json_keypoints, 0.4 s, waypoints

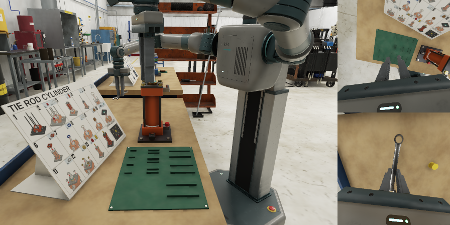R 498 -574 77, 0 1 -100, -74 67 1, 17. L 683 182 319, 0 0 -100, -15 -99 0, 25. Base. Camera 962 745 430, -50 -80 -33, -85 53 1
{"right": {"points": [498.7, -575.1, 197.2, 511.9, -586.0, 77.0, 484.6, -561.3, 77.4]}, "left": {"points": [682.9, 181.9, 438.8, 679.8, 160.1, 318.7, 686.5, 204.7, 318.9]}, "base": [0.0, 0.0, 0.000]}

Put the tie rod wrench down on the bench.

{"right": {"points": [484.2, -630.8, 133.1, 490.6, -638.2, 13.0, 477.5, -623.0, 13.1]}, "left": {"points": [683.0, 182.3, 438.7, 679.9, 160.4, 318.6, 686.6, 204.9, 318.7]}, "base": [0.3, 0.0, 0.000]}
